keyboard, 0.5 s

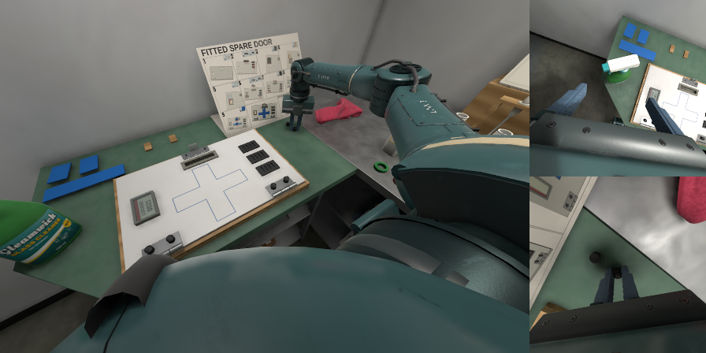R 121 414 616, 1 100 -1, 99 -1 -13, 15. L -448 109 81, -30 88 36, 78 1 63, 105. Base. Head -31 49. Camera 418, 0 76 65, 100 0 0

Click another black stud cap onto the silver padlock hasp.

R> a59 r54 s27 e9 x15
